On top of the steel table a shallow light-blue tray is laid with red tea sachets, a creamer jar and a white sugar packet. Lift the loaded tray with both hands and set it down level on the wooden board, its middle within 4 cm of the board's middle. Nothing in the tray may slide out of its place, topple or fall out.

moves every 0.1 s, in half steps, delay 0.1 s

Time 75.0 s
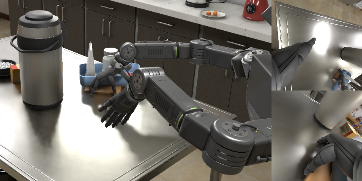C525 R474692656501599489401499485081t514493603i518588604m504590605r491590602l477588586e571644664 L491639543475520595537412528024t547413562i522381583m504371585r485378582l466397571e557621450

R503496495t501500500
R504494483t497500500
R507482464t498499500
R512464441t499497500
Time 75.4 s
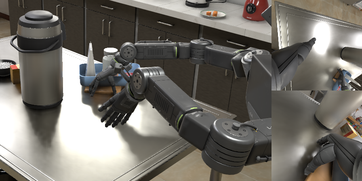C525 R475692655501599490401499485081t512493603i518588604m504590605r488591602l476588586e572644664 L491639543475520595537412528024t547413562i522381583m504371585r485378582l466397571e557621450

R525442421t502496500r501500500
R537424410t500497500r502500500
R547412404
R555406407t500499500
